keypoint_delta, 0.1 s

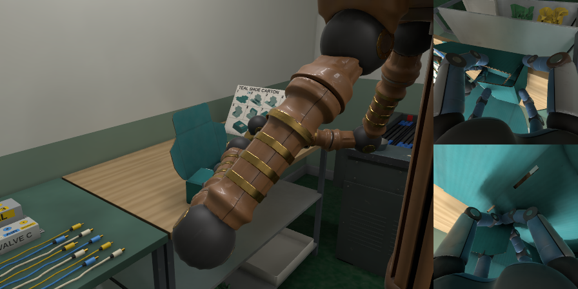R 31 625 1338, -43 88 20, -55 -8 -83, 3, tips 0 -19 172, 11 -11 169, 0 4 174, -9 -5 178. L 36 560 1112, -9 76 64, 10 65 -75, 105, tips 0 62 179, 63 0 179, 4 -63 179, -62 0 179. Base. Camera 642, 0 33 94, 100 1 0

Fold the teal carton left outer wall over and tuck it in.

R502515498493500492498499499t500515491i482511486m500467472r539505466 L480502514499499497501509494t500500500i499500500m498503500r500500500 B500500500
